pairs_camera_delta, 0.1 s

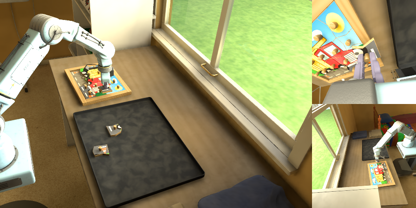R -258 -99 1481, -7 79 61, 19 61 -77, 13. Base. Camera 1689, 7 -79 -61

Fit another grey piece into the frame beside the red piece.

position x=-19 y=-11 z=+11 rotation rx=-1.1 ry=+12.6 rz=+9.7 grip=-4 | base forward=+0 left=+0 turn_left=+0.0
